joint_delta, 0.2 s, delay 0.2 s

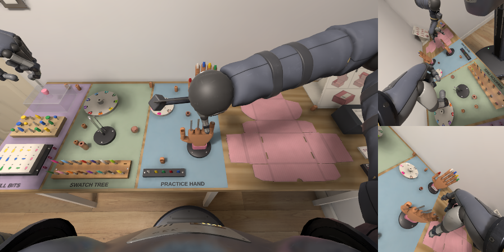R joints 103 23 -98 131 63 -99 103, 414 -51 214, 1 -16 -99, 100 1 1, 60, tips 15 -4 125, 19 101 126, 6 42 87, -10 40 66, -21 39 59. L joints 83 77 -58 87 123 -101 -64, 440 409 323, 0 0 -100, -9 100 0, 14, tips 17 -26 106, 17 -68 108, 7 -44 74, -10 -40 66, -21 -39 60. Torso joints 693. Base. Head 0 56. Camera 121 0 590, 56 0 -83, 0 -100 0

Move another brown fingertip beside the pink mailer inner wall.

R500500500500500500500510t500493498i496505498m500501488r500501499l499500500 L500500500500500500500501t500500500i500500500m500500500r500500500l500500500 B500500500
